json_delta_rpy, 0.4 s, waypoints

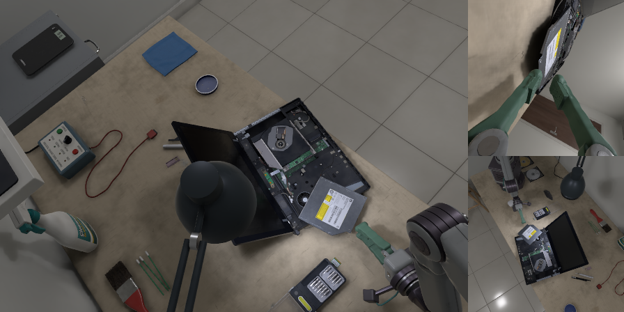R 211 -365 789, 48 -79 -37, 20 -32 93, 14. Camera 372 -196 1590, 17 -42 -89, -98 -3 -17

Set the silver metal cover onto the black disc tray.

{"arm": {"position": {"x": 4.4, "y": -5.3, "z": -17.0}, "rotation": {"roll": 0.5, "pitch": 0.2, "yaw": 0.6}}}
